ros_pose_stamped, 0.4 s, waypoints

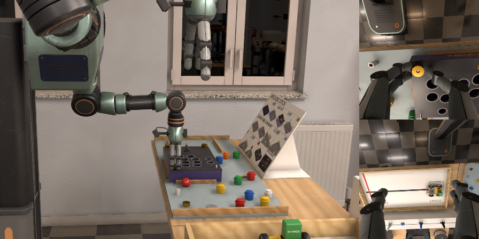R 330 -400 534, 0 0 -100, 0 100 0, 126, tips 0 -75 146, 12 74 147, -12 74 147. L 377 360 79, 0 0 -100, 11 99 0, 27, tips 0 23 145, 12 -22 146, -12 -22 146. Base. Camera 180 -1311 649, 12 96 -23, 99 -12 2
right_pose: {position: {x: 0.3298, y: -0.3995, z: 0.5339}, orientation: {x: 0.000, y: -1.000, z: 0.000, w: 0.001}}
right_gripper: {position: 0.1261}
right_thumb: {thumb_x: 0.0000, thumb_y: -0.0749, thumb_z: 0.1456}
right_index: {index_x: 0.0115, index_y: 0.0736, index_z: 0.1467}
right_middle: {middle_x: -0.0115, middle_y: 0.0736, middle_z: 0.1467}
left_pose: {position: {x: 0.3770, y: 0.3601, z: 0.0791}, orientation: {x: 0.053, y: 0.999, z: 0.000, w: 0.001}}
left_gripper: {position: 0.0273}
left_thumb: {thumb_x: 0.0000, thumb_y: 0.0226, thumb_z: 0.1447}
left_index: {index_x: 0.0115, index_y: -0.0219, index_z: 0.1460}
left_middle: {middle_x: -0.0115, middle_y: -0.0217, middle_z: 0.1461}
base: {forward: 0.0000, left: 0.0000, turn_left: 0.000}

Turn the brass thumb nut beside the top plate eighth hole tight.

right_pose: {position: {x: 0.3301, y: -0.4000, z: 0.5338}, orientation: {x: 0.000, y: -1.000, z: 0.000, w: 0.000}}
left_pose: {position: {x: 0.3750, y: 0.3604, z: 0.0791}, orientation: {x: -0.416, y: 0.909, z: 0.001, w: 0.001}}
left_gripper: {position: 0.0286}
left_thumb: {thumb_x: 0.0000, thumb_y: 0.0238, thumb_z: 0.1457}
left_index: {index_x: 0.0115, index_y: -0.0230, index_z: 0.1460}
left_middle: {middle_x: -0.0115, middle_y: -0.0229, middle_z: 0.1461}
base: {forward: -0.0004, left: 0.0000, turn_left: 0.000}
